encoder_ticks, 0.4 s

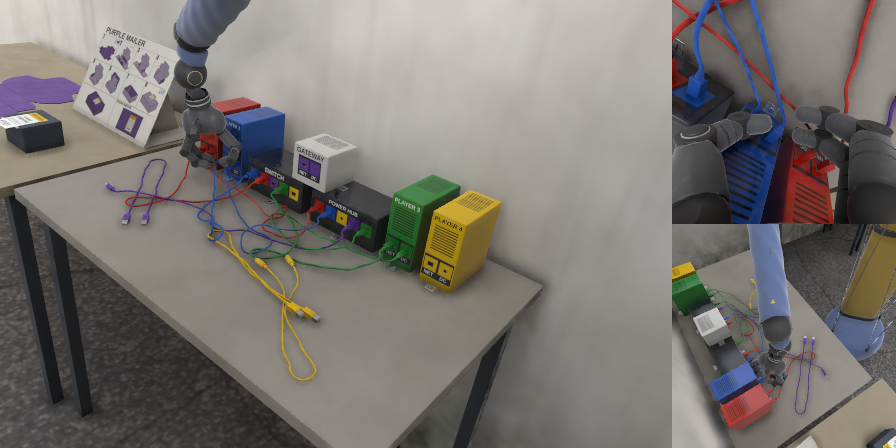R joints 73 49 -103 76 -58 -20 36, 847 -532 49, 18 -20 -96, 20 97 -16, 25, tips 0 -26 159, 15 22 160, -15 21 160. Torso joints 919. Base. Camera -518 -732 673, 86 -9 -50, -4 -99 11
2880,2608,878,2910,1387,1824,2460,25,0,-26,159,15,22,160,-15,21,160,919,0,0,2048

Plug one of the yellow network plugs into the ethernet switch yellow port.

2882,2611,879,2917,1383,1822,2464,22,0,-23,159,15,22,160,-15,21,160,919,0,0,2048
